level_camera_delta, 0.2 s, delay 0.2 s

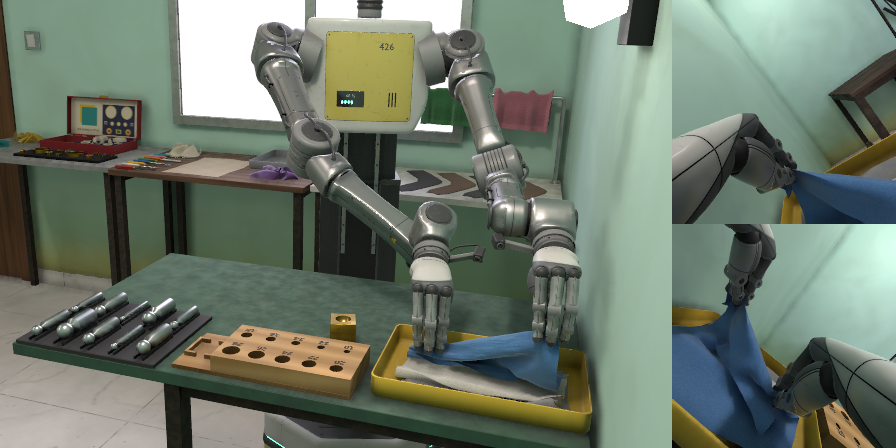R 172 475 960, -6 91 -40, -15 -40 -90, 0, tips 17 41 135, 24 53 135, 6 55 136, -11 52 131. L 312 407 862, -11 85 -52, 18 53 83, 0, tips 17 -41 135, 26 -53 135, 7 -53 136, -11 -51 132. Base. Camera 1303, 1 28 96, 100 -2 0

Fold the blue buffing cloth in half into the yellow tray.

R497481498497500500501t502520493i498491496m501493497r500500500 L505489507501500500501t502480493i497509497m499506497r500499500 B500500500
